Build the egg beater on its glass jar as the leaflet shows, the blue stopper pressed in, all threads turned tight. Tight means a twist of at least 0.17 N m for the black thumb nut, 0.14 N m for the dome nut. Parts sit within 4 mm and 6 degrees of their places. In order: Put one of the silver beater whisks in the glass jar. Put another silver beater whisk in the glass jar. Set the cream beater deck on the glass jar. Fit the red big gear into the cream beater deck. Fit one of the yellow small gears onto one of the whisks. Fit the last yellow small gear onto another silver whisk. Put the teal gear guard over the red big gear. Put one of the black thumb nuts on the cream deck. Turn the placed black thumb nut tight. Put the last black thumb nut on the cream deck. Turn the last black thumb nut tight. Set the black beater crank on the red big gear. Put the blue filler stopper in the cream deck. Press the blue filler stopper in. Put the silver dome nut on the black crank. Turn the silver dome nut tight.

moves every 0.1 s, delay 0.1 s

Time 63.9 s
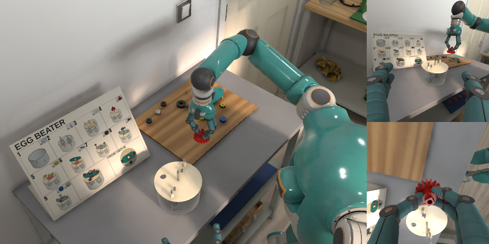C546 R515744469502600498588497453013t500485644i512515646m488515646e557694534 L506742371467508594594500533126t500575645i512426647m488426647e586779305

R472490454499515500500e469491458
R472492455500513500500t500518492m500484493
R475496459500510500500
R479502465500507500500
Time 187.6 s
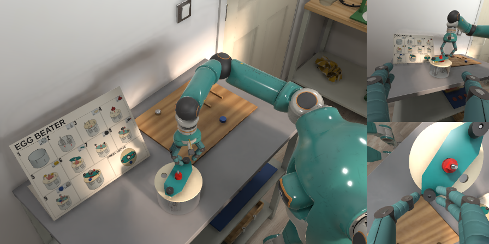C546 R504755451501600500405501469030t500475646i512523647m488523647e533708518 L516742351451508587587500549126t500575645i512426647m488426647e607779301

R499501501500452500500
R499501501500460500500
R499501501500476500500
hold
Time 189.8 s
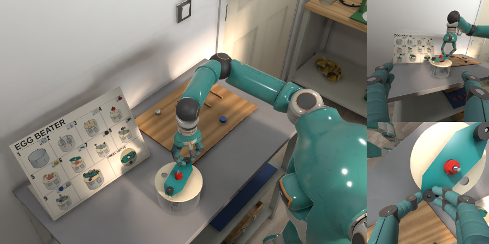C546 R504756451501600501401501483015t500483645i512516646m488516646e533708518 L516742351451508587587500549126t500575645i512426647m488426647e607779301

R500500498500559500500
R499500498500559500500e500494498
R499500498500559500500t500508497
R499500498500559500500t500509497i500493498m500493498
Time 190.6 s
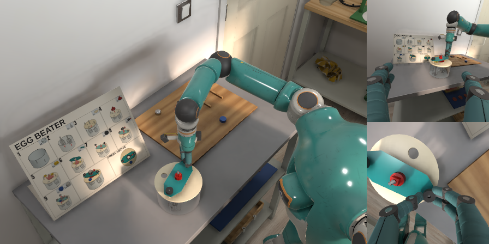C546 R503756449501600500500500600015t500484645i512516646m488516646e533706517 L516742351451508587587500549126t500575645i512426647m488426647e607779301

R498500501500559500500t500509497i500493498m500493498
R498500501500559500500t500507497i500494498m500494498
R498500501500559500500
R498500502500559500500
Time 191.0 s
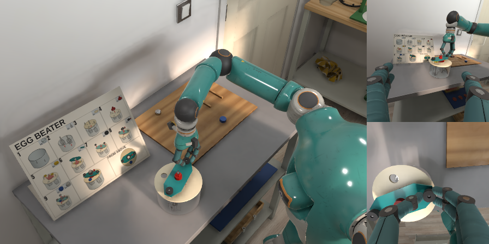C546 R503756450501600500576500565015t500484645i512516646m488516646e533704518 L516742351451508587587500549126t500575645i512426647m488426647e607779301

R499500502500560500500
R499500502500559500500e502493501
R500500502500559500500
R501500502500559500500
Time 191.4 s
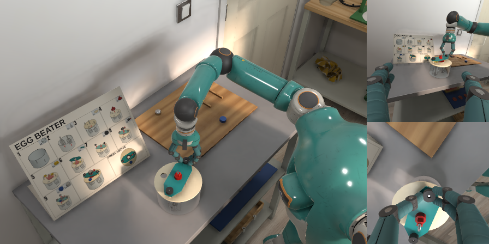C546 R502756450500600500599500483015t500484645i512516646m488516646e534702518 L516742351451508587587500549126t500575645i512426647m488426647e607779301

R501500502500559500500
R502500502500559499500
R502500501500558499500t500507498
R502500500500552500500e502494501
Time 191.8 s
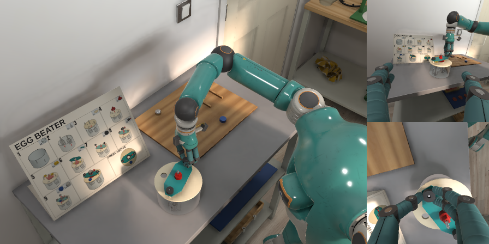C546 R503756451500600500551500414015t500484645i512516646m488516646e535701519 L516742351451508587587500549126t500575645i512426647m488426647e607779301

R501500500500542500500
R501500500500525500500
hold
hold
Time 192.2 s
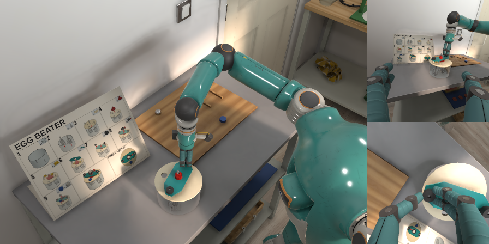C546 R503756451500600500493500400015t500483645i512516646m488516646e535699519 L516742351451508587587500549126t500575645i512426647m488426647e607779301

R500500500500500500500
Rt500506498i500496499m500496499
R500500500500498500500t500502500i500499500m500498500
R500500500500494500500t500499500i500501500m500501500
R499499500500486500500t500498500i500502500m500502500
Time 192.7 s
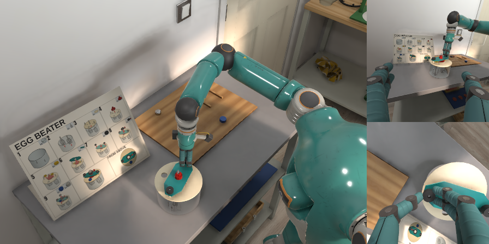C546 R503756451500600500494500400016t500483646i512516647m488516647e535699519 L516742351451508587587500549126t500575645i512426647m488426647e607779301

R499499501500477500500t500497500i500503500m500503500
R499499500500464500500t500496500i500504500m500505500
R499499500500452500500t500495500i500505500m500506500
R499499500500446500500m500504500
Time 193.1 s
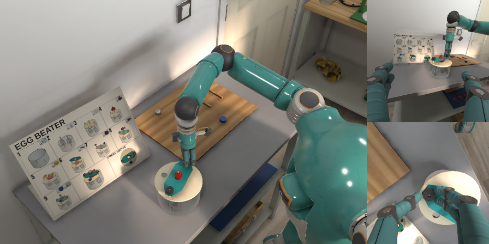C546 R503756451500600500535500406024t500479646i512520647m488520647e535700519 L516742351451508587587500549126t500575645i512426647m488426647e607779301

R499499500500445500500i500502500e499501499
R499500499500445500500
R499500498500445500500
R499500498500445500500
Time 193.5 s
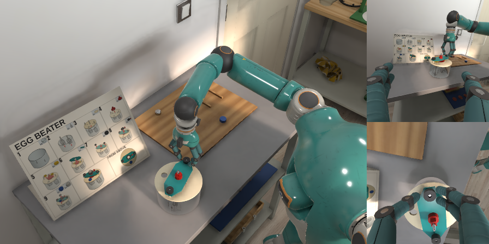C546 R502756451501600500592499461030t500476646i512523647m488523647e534701518 L516742351451508587587500549126t500575645i512426647m488426647e607779301

R500500498500445500500
R501500498500445501500e499501498
R501500498500445501500
R501500499500445500500
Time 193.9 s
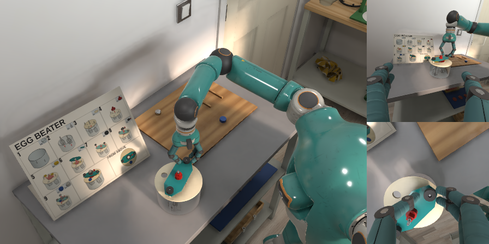C546 R502755450500600500592500540030t500476646i512523647m488523647e534703518 L516742351451508587587500549126t500575645i512426647m488426647e607779301

R501501499500445500500
R501500500500445500500
R502500500500445500500
R502500500500446500500e500501500
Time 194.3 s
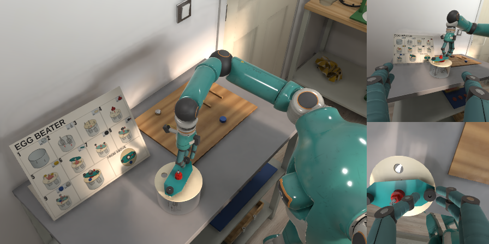C546 R503756450500600500534500594030t500476646i512523647m488523647e533705518 L516742351451508587587500549126t500575645i512426647m488426647e607779301

R502500500500445500500
R502500500500445500500
R502500501500445500500
R501500501500445500500
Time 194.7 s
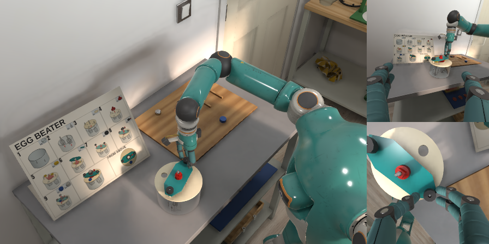C546 R504756450501600500455500590030t500476646i512523647m488523647e533706518 L516742351451508587587500549126t500575645i512426647m488426647e607779301

R501500501500445500500e500501501
R501500501500445500500
R500500502500445500500
R500500502500445500500
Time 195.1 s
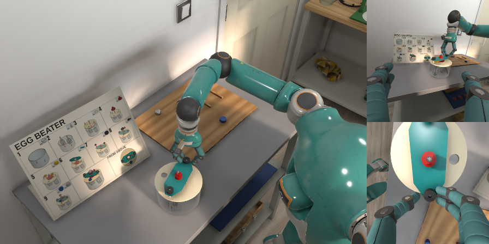C546 R504756450501600500404500529030t500476646i512523647m488523647e533707518 L516742351451508587587500549126t500575645i512426647m488426647e607779301

R499500502500446500500
R499500502500445500500e501501501
R499501501500446500500
R499501501500452500500
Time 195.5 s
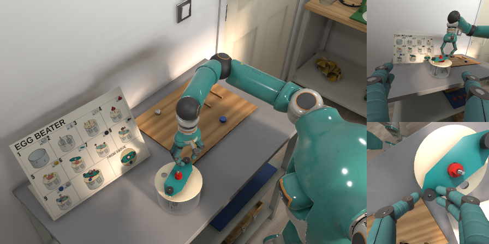C546 R504755451500600500413501451030t500476646i512523647m488523647e533709519 L516742351451508587587500549126t500575645i512426647m488426647e607779301

R499502501500461500500
R499501500500477500500
R500501500500491500500
hold
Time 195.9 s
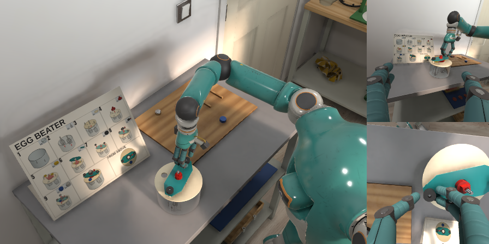C546 R504756451501600500445501417030t500476646i512523647m488523647e533710519 L516742351451508587587500549126t500575645i512426647m488426647e607779301

hold
Rt500505500i500495500m500495500
R501499500i500494500
Rt500505500m500494500
Rt500505500i500494500m500494500
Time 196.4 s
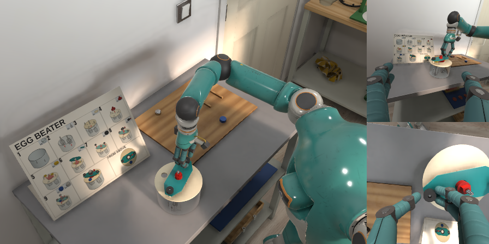C546 R504756452500600500445500416024t500479646i512520647m488520647e533710519 L516742351451508587587500549126t500575645i512426647m488426647e607779301

Rt500505500i500499500m500499500
Rt500505500i500500499
Rt500502499i500496499m500496499
Rt500505497i500491497m500492497
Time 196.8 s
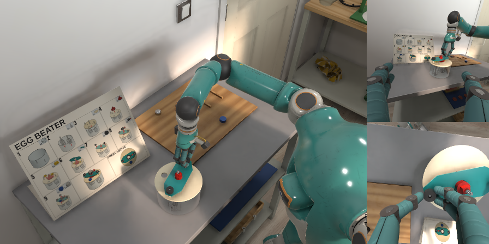C546 R504756452500600500445500416018t500484646i512520647m488519647e533710519 L516742351451508587587500549126t500575645i512426647m488426647e607779301

Rt500509496i500488496m500489496
Rt500510496i500488496m500489496
R501500500500503500500
R501500500500515500500i500490497
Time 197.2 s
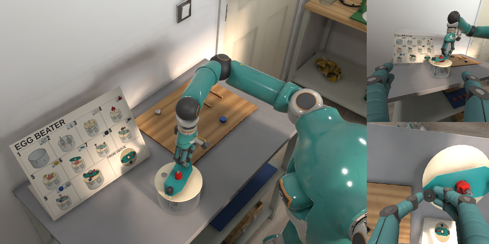C546 R504756451500600500445500417016t500484645i512518647m488517647e533710519 L516742351451508587587500549126t500575645i512426647m488426647e607779301

R501500500500529500500
R501500499500543500500
R502500499500553499500e500494499
R501500499500558499500
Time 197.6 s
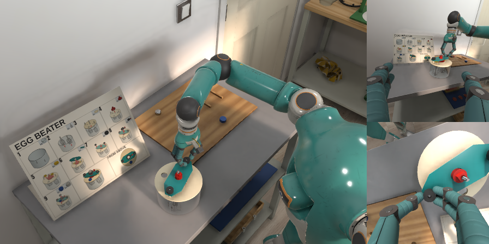C546 R504756451500600500412500453016t500484645i512517647m488517647e533710519 L516742351451508587587500549126t500575645i512426647m488426647e607779301

R501500499500559500500
R500500498500559500500
R500500498500559500500
R500500498500559500500
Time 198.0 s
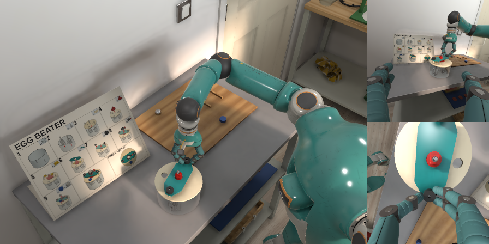C546 R504756450501600500407501537016t500484645i512517647m488517647e533708518 L516742351451508587587500549126t500575645i512426647m488426647e607779301

R499500499500559500500e500494499
R499500499500559500500
R499500499500559500500
R498500499500559500500
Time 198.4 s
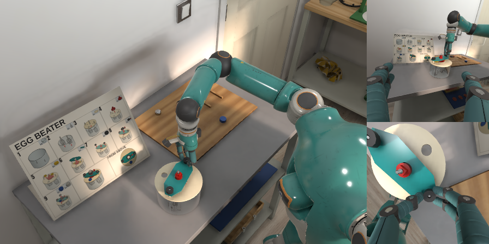C546 R504756450501600500468500595016t500484645i512517647m488517647e533706518 L516742351451508587587500549126t500575645i512426647m488426647e607779301

R498500500500559500500
R498500500500559500500
R498500501500559500500e501494500
R498500501500559500500
